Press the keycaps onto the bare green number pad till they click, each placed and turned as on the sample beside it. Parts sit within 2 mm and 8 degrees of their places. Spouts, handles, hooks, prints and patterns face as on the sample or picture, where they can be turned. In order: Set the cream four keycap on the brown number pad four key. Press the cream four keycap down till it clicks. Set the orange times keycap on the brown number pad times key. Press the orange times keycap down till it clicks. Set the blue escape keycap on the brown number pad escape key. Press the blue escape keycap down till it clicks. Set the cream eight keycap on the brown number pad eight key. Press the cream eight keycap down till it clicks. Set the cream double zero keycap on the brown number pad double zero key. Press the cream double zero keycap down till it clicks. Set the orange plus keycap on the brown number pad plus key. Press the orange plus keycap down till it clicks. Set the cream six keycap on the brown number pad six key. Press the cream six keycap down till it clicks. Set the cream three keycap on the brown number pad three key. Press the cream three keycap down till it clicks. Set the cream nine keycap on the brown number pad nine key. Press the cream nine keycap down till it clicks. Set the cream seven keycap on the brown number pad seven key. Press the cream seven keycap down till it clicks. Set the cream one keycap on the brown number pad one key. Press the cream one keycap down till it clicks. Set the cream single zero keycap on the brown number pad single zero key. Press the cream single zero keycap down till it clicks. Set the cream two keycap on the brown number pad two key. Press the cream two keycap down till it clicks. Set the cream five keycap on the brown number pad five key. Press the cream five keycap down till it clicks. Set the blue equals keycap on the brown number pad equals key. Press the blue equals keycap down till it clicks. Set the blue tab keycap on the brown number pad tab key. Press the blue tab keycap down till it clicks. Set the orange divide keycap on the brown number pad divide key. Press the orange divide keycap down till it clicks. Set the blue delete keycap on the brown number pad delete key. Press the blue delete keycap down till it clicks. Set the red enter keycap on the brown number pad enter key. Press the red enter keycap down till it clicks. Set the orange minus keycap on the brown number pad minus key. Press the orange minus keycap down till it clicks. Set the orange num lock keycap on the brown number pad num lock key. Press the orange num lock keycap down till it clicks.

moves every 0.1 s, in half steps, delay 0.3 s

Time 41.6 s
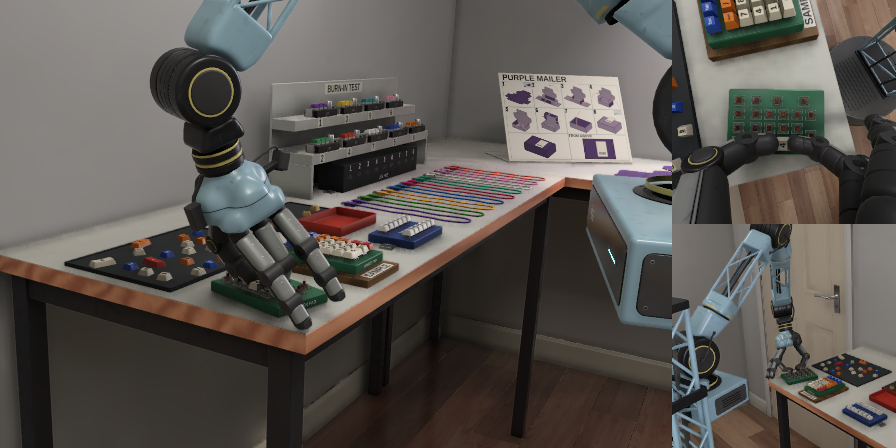C514 R475578482526593528571501430010t500481658i530609668m500515660r470610668e523423492

Ri500501500
Rt500502499
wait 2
R500496500
R500492500
R500488500
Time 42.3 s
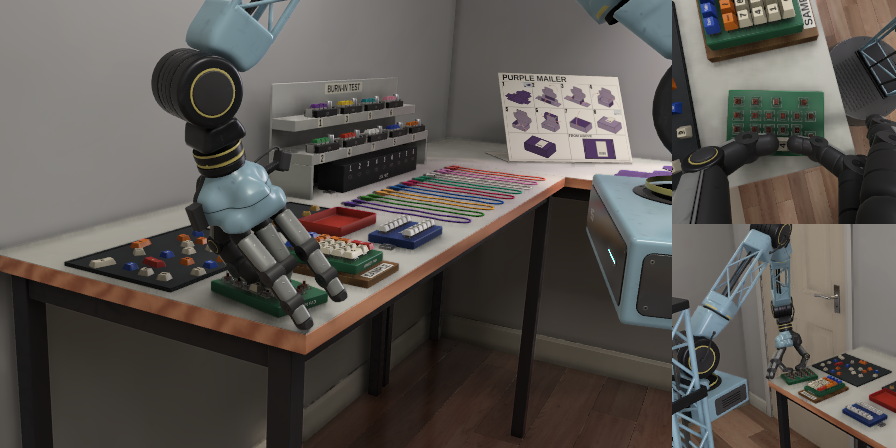C514 R475578483526593528571501430009t500482658i530610668m500514660r470610668e523423492

R500488498
R498490496m500498500
R496494496t500501500
Rt500501501i500515488m500499501r500515489
